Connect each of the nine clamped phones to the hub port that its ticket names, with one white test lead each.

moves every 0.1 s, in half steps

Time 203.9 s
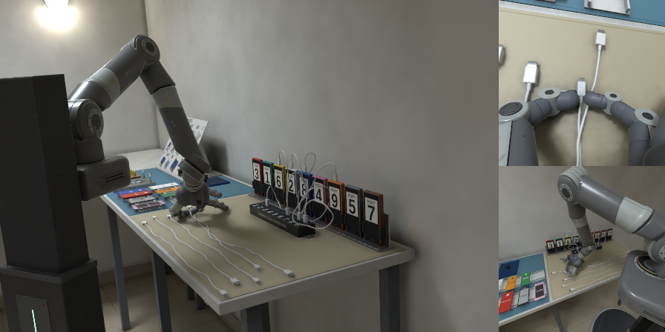C511 R439634717482574565590486541005t500484657i530625657m500513661r470624657e415493690

Rt500500499m500496498
Rt500503499i500498502m500493496r500496504
R502500500t500504498i500496504m500492495r500494505
R500492500i500495505m500491495r500493506
R500482500t500505498i500495504r500494505
R500472500t500506497i500495504m500491495r500492506
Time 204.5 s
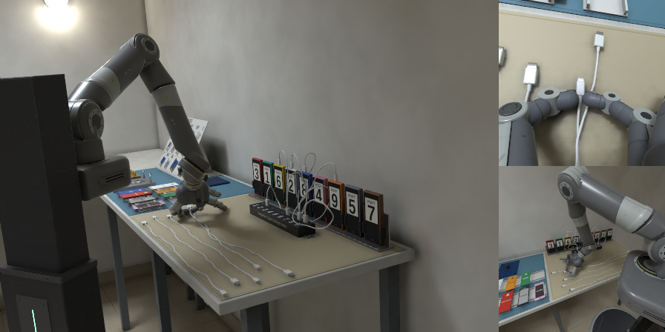C511 R439632717482574565590486541004t500483658i530619662m500511660r470618663e415491690

R500464498i500494504r500492506e487470487
R500464498i500495503m500491495r500492505e485470487
R500478500i500496502r500492505e490482491
R500492502i500499500r500492505
Ri500502499r500492505
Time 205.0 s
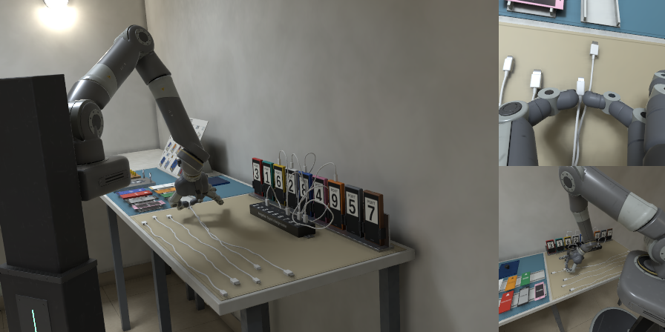C511 R439625717482574565590486541004t500483658i530605672m500511660r470606671e412485687

R500500500
hold
hold
hold
hold
hold
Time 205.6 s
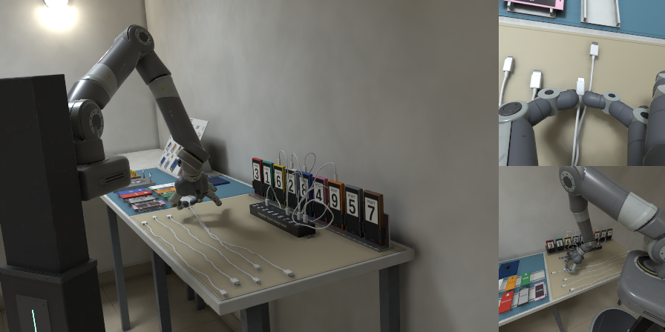C511 R439625717482574565590486541004t500483658i530608670m500511660r470600674e412485687

R502480500
R506458500
R520438499500500498500e482452471
R536422500500498492500e476444465
R552410501503490480500t500507496m500489494r500499500e468438460
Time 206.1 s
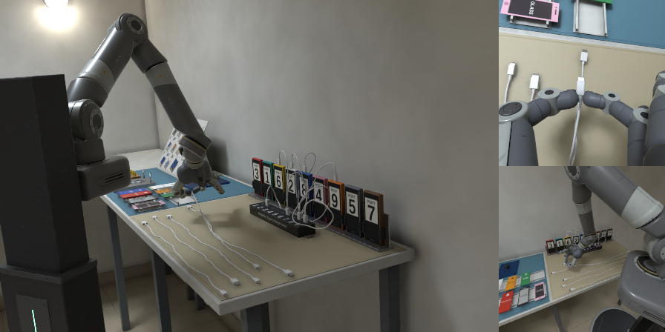C511 R444612717484574565590483541004t500483658i530608670m500511660r470600674e408474681

R566406498504486468500t500508495m500487493e464442458
R568414494502484460500t500509495m500485492r500498500e460450462
R567426492502482456500t500511494m500484490r500497501e462460468
R565434487500484454500t500512493m500482489r500496502e463470474
R565436481500486454500t500513491m500480487e463474476
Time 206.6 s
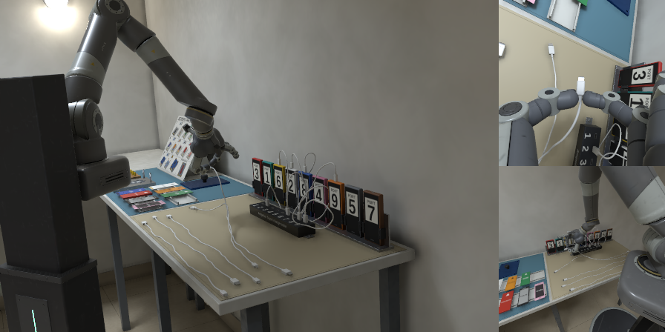C511 R461592715499576565573456552004t500483659i530608670m500511660r470597675e398462671

R567436478498486454500e467478478
R569438474496488454500e469482482
R572440470494490454500e473488489
R572444466492490454500e474494495
R574444464488490455500e478500501
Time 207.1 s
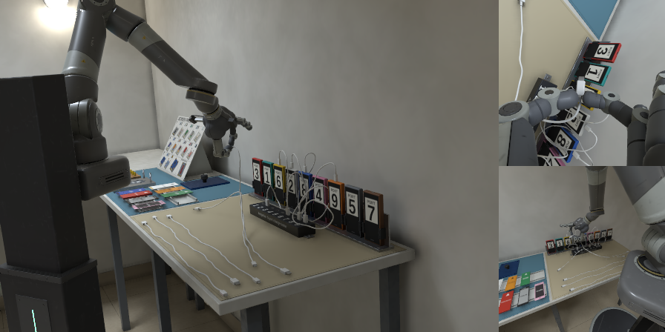C511 R482573706527572564537431563004t500483659i530608670m500511660r470595677e390457667

R574448460486490455500e482504507
R575450454484490455500e485510515
R575454450480490457500e489518521
R573458446476490459500e495524528
R573462444474490461500e502528534
